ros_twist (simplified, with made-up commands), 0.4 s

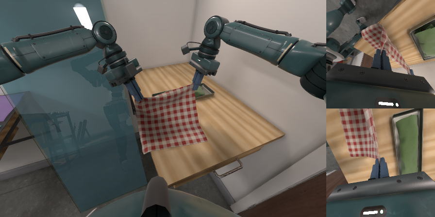R 562 -151 966, -7 19 -98, 94 33 -1, 2. L 484 71 975, -22 -39 -89, 82 -57 5, 3. Base. Head -2 42. Camera 113 -3 1250, 74 -3 -67, -4 -100 0

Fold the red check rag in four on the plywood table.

right_twist: {linear: {x: 0.104, y: 0.036, z: -0.013}, angular: {x: 0.00, y: 0.00, z: 0.00}}
right_gripper: {position: 0.003}
left_twist: {linear: {x: 0.103, y: 0.035, z: -0.012}, angular: {x: 0.00, y: -0.05, z: -0.03}}
left_gripper: {position: 0.006}
cmd_vel: {linear: {x: 0.000, y: 0.000}, angular: {z: 0.000}}
head: {pan: 0.00, tilt: 0.00}
